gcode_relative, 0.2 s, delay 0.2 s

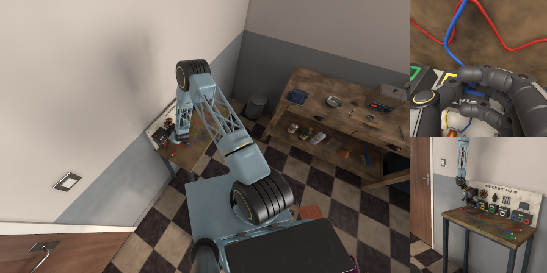R 701 287 66, 51 23 -83, -65 73 -20, 11, tips 0 -29 180, 30 -18 147, 0 5 171, -30 -18 150. Base. Head -13 58. Camera 6 189 1139, 51 -12 -85, -22 -98 0

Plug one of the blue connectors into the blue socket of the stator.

G91 G1 X0.1 Y2.1 Z0.8 A0.0 B0.0 C0.0 S0.0
